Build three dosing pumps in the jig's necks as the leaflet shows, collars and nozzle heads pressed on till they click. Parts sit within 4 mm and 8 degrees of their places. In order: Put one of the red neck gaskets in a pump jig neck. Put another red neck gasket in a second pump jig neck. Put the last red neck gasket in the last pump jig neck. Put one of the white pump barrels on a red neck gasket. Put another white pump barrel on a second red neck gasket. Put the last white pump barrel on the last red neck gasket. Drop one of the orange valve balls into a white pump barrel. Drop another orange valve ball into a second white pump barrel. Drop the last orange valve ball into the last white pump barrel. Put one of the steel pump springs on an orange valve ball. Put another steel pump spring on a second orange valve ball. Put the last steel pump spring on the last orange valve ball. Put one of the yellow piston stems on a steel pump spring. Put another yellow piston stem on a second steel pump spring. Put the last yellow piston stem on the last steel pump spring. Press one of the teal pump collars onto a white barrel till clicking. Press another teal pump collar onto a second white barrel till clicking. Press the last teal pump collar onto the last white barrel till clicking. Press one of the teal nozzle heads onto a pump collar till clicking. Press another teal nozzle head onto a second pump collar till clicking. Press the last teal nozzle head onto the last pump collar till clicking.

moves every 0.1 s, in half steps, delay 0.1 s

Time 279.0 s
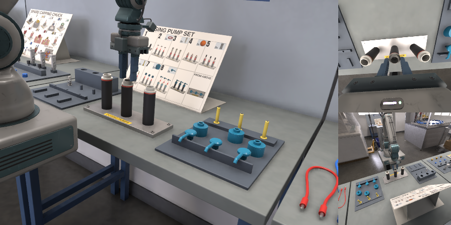C521 R468555458499600500582500442032e430432413

hold
hold
R495482503
R487466512
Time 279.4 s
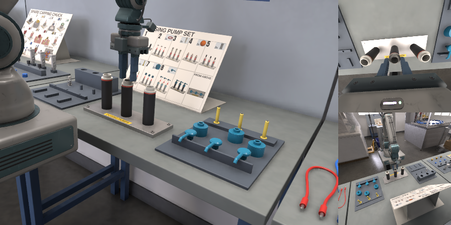C521 R468555458499600500582501442032e430432413

R466468534500500502500
R445484558
R432498574
R425504577
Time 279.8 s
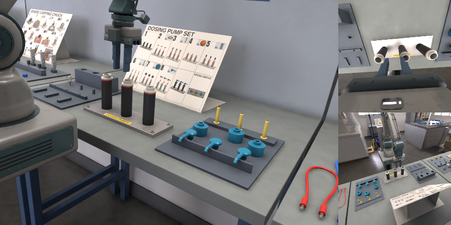C521 R460550466498600499582501442032e426431412

R421508576
R423510578e502512541
R423514578e503516546
R425516578502502498500e500518551
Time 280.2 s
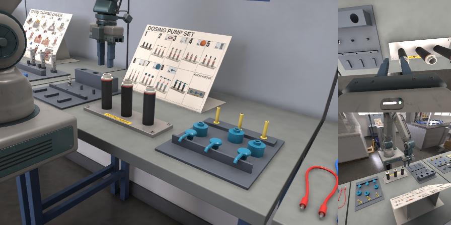C521 R444551482498600499582501442032e426433420

R425516578
R425518578
R425520577
R425522577
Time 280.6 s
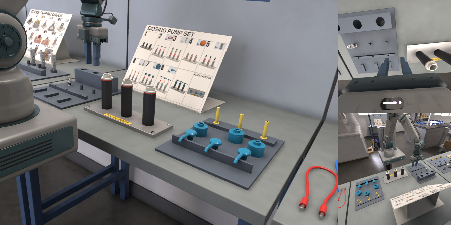C521 R429555498499600500581501441032e425437431

R423522576
R425524577
R425526577
R427528575
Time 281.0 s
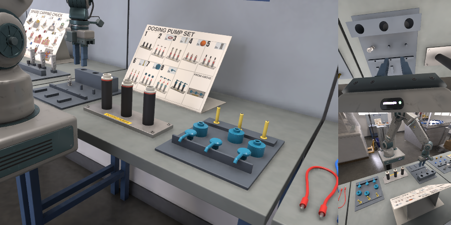C521 R411560516499600500581501441032e420446448

R431532569
R438534563
R456536544
R474532525
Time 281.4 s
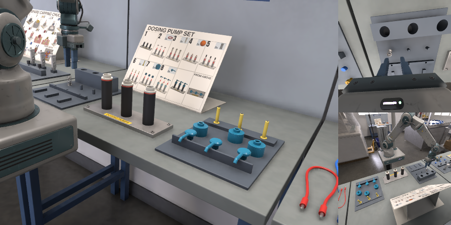C521 R400566528499600500581501441032e415453458

R490520510
hold
hold
hold
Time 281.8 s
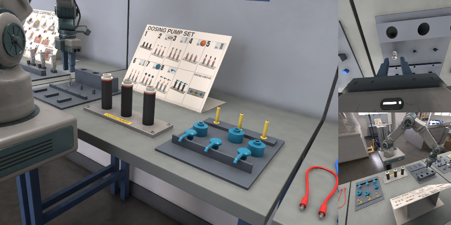C521 R397570530499600500581501441032e413457462

hold
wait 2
R500516498500498498500
R500532498
R500540500500498498500
